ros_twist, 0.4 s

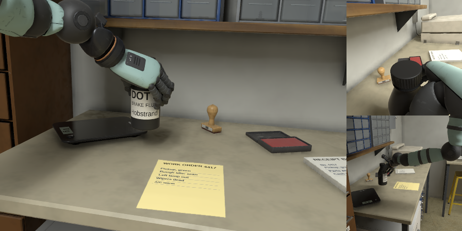R 507 149 1035, 47 45 -76, 70 -72 0, 54, tips 15 13 124, 23 79 125, 5 84 125, -14 83 121, -34 75 109. Base. Camera 45 -416 1170, 68 69 -25, 72 -69 4

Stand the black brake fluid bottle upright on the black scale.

twist: {linear: {x: -0.056, y: 0.211, z: 0.000}, angular: {x: 0.00, y: 0.00, z: 0.38}}
gripper: {position: 0.039}
thumb: {thumb_x: 0.000, thumb_y: 0.000, thumb_z: 0.000}
index: {index_x: 0.000, index_y: 0.000, index_z: 0.000}
middle: {middle_x: 0.000, middle_y: 0.000, middle_z: 0.000}
ring: {ring_x: 0.000, ring_y: 0.000, ring_z: 0.000}
little: {little_x: 0.000, little_y: 0.000, little_z: 0.000}
cmd_vel: {linear: {x: 0.000, y: 0.000}, angular: {z: 0.000}}
